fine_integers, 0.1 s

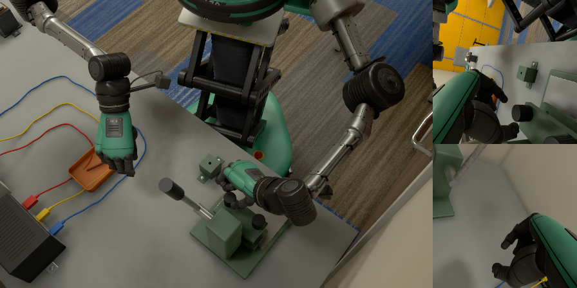R 549 -36 155, 6 2 -100, 93 35 7, 14, tips 15 27 124, 15 67 125, 6 44 74, -9 40 66, -21 39 59. L 532 187 129, 24 -41 -88, 78 62 -8, 22, tips 15 -21 124, 15 -72 125, 7 -44 74, -10 -41 66, -22 -40 58. Base. Camera 853 309 958, -45 -20 -87, -35 94 -4
54867,-3646,15540,17688,25489,858,1376,1530,2673,12444,1531,6730,12504,650,4366,7425,-944,4012,6590,-2101,3893,5941,53185,18677,12922,11541,24486,-3955,2204,1542,-2101,12441,1514,-7218,12498,655,-4394,7354,-983,-4058,6561,-2170,-3956,5844,0,0,0

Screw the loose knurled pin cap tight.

54866,-3639,15551,17686,25483,854,1361,1532,2681,12445,1520,6712,12498,644,4408,7402,-948,4019,6546,-2112,3886,5917,53057,18664,13488,8595,25392,-3369,2194,1548,-2112,12442,1511,-7203,12494,653,-4403,7375,-986,-4070,6597,-2169,-3963,5903,0,8,-4
